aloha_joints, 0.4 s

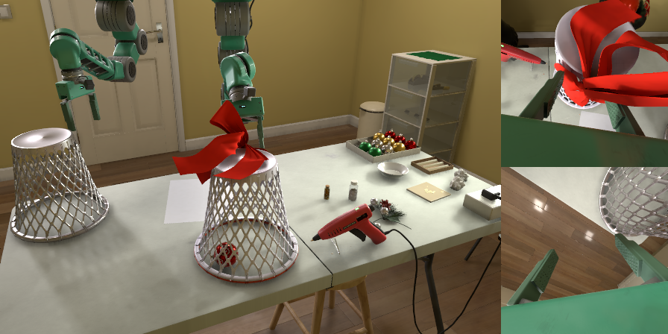R joints -10 -45 91 72 114 160 -145, 375 -153 233, 1 7 -100, 100 -7 1, 104. L joints 22 -29 54 98 149 94 -29, 487 443 251, 63 30 -72, 38 -92 -5, 68. Torso joints 444. Base. Camera 1401 744 665, -86 -27 -43, -30 95 -1
[0.381, -0.510, 0.943, 1.704, 2.602, 1.636, -0.506, 0.66, -0.174, -0.783, 1.595, 1.255, 1.985, 2.794, -2.525, 1.00, 0.444, 0.000, 0.000, 0.000]

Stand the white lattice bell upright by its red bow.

[0.470, -0.637, 1.009, 1.859, 2.590, 1.770, -0.606, 0.66, -0.175, -0.782, 1.594, 1.255, 1.986, 2.794, -2.524, 1.00, 0.444, 0.000, 0.000, 0.000]
